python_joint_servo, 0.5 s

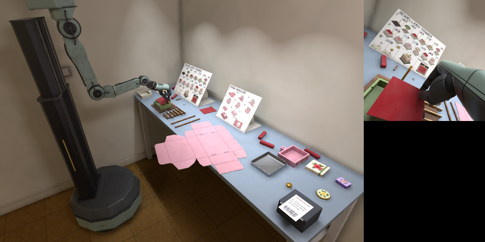R joints -21 2 95 -9 -44 13, 620 204 109, 26 8 -96, 94 19 27, 0, tips 19 47 149, 22 65 151, 8 54 78, -13 51 69. Torso joints 784. Base. Camera 507 -1412 824, 12 86 -50, 99 -16 -5
arm.servo_j([-0.369, 0.034, 1.654, -0.158, -0.776, 0.231])
arm.gripper.move(0.000)
arm.move_thumb(0.019, 0.047, 0.149)
arm.move_index(0.022, 0.065, 0.151)
arm.move_middle(0.008, 0.054, 0.078)
arm.move_ring(-0.013, 0.051, 0.069)
torso.move(0.784)
base.move(0.000, 0.000, 0.000)

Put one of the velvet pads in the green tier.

arm.servo_j([-0.435, 0.027, 1.616, -0.241, -0.719, 0.339])
arm.move_thumb(0.021, 0.055, 0.147)
arm.move_index(0.023, 0.057, 0.148)
base.move(0.000, 0.000, -0.001)
